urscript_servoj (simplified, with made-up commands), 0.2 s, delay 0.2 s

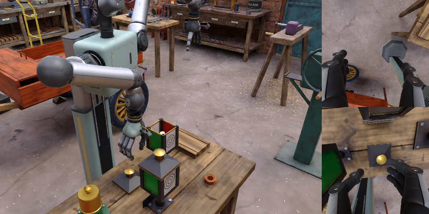R joints 135 57 -137 138 -73 9 -90, 363 -306 159, -2 -7 -100, -29 -95 7, 55, tips 0 -37 145, 23 35 147, 0 35 147, -23 35 147. L joints 16 142 -5 120 -73 50 -152, 331 452 396, 0 0 -100, 0 -100 0, 126, tips 0 76 145, 23 -74 147, 0 -74 147, -23 -74 147. Torso joints 723. Base. Camera 848 -1053 870, -38 78 -50, 90 43 -1
right: servoj([2.3491, 0.9983, -2.3948, 2.4149, -1.2666, 0.1539, -1.5768])
right: rq_move(144)
right: set_thumb([0.000, -0.037, 0.145])
right: set_index([0.023, 0.035, 0.147])
right: set_middle([0.000, 0.035, 0.147])
right: set_ring([-0.023, 0.035, 0.147])
left: servoj([0.2817, 2.4774, -0.0863, 2.1002, -1.2742, 0.8759, -2.6513])
left: rq_move(0)
left: set_thumb([0.000, 0.076, 0.145])
left: set_index([0.023, -0.074, 0.147])
left: set_middle([0.000, -0.074, 0.147])
left: set_ring([-0.023, -0.074, 0.147])
set_torso([0.723])
set_base([0.000, 0.000, 0.0000])

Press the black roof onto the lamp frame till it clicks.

right: servoj([2.1321, 1.1509, -2.3579, 2.3875, -1.3000, -0.0530, -1.6866])
right: rq_move(142)
right: set_thumb([0.000, -0.038, 0.145])
right: set_index([0.023, 0.036, 0.147])
right: set_middle([0.000, 0.036, 0.147])
left: servoj([0.2811, 2.4769, -0.0872, 2.0998, -1.2738, 0.8744, -2.6517])
set_base([0.000, 0.000, 0.0003])
